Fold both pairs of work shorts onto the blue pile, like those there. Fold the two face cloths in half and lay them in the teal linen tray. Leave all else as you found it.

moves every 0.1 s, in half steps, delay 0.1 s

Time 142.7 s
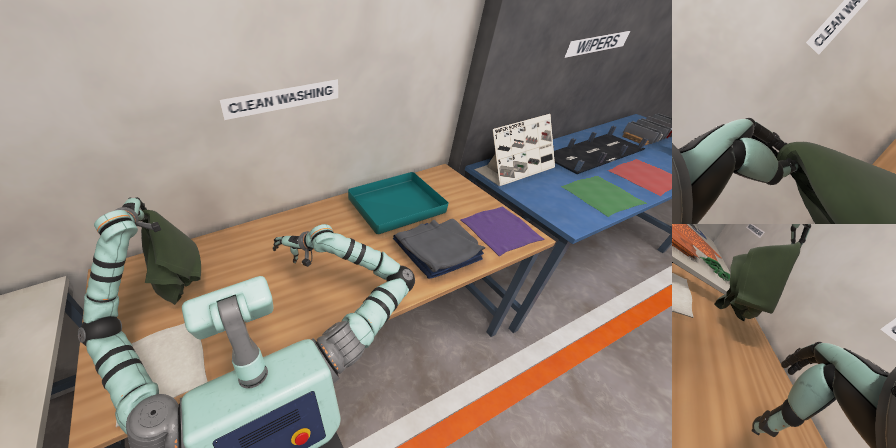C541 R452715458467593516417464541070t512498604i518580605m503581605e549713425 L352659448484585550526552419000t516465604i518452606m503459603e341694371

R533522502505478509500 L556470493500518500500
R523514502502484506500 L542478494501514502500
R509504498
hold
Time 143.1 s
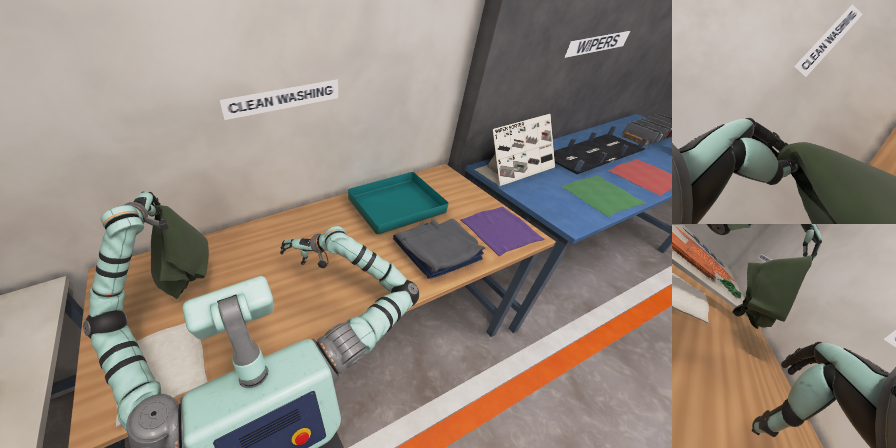C541 R458720459460591513414458529070t512498604i518580605m503581605e553725420 L363655448489585552517553417000t516465604i518452606m503459603e345691373

hold
R500496497
hold
hold
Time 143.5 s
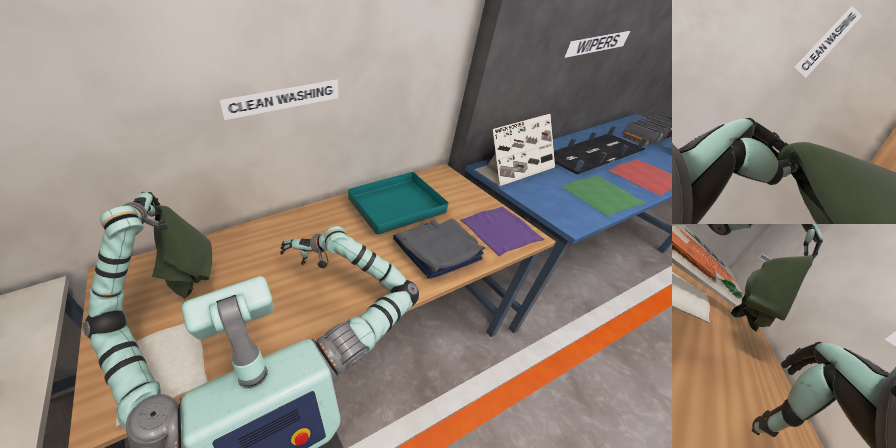C541 R458720459460591513414458529070t512498604i518580605m503581605e553725420 L362655448489585552517553417000t516465604i518452606m503459603e345691373

hold
L498496494
hold
hold
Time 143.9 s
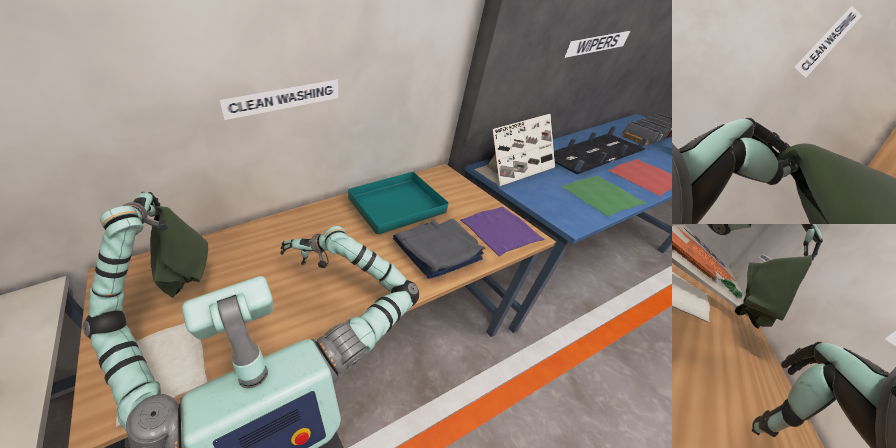C541 R458720459460591513414458529070t512498604i518580605m503581605e553725420 L362655448489585552517553417000t516465604i518452606m503459603e345691373

hold
hold
B500493500
B499481501
